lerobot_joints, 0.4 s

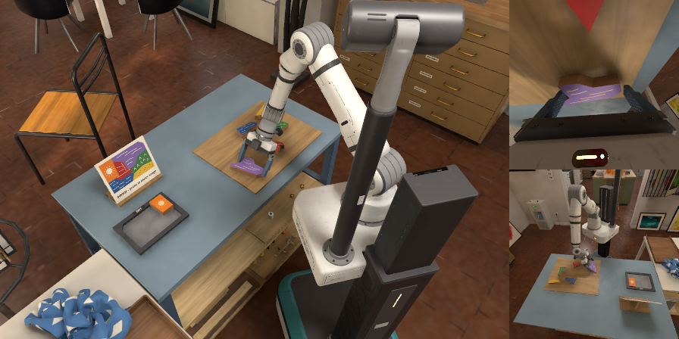R joints -25 45 117 55 38 -151, 410 288 37, -30 42 -86, -81 -59 0, 110. Torso joints 545. Base. Camera -584 514 1138, 65 -15 -74, -23 -97 0
{"j1.pos": -25.0, "j2.pos": 45.4, "j3.pos": 116.9, "j4.pos": 55.4, "j5.pos": 38.1, "j6.pos": -151.4, "grip.pos": 100, "t1.pos": 545.2, "forward.pos": 0.0, "left.pos": 0.0, "turn_left.pos": 0.0}

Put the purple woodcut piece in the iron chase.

{"j1.pos": -25.0, "j2.pos": 45.5, "j3.pos": 116.8, "j4.pos": 55.3, "j5.pos": 38.1, "j6.pos": -151.3, "grip.pos": 86, "t1.pos": 545.2, "forward.pos": 0.0, "left.pos": 0.0, "turn_left.pos": 0.0}
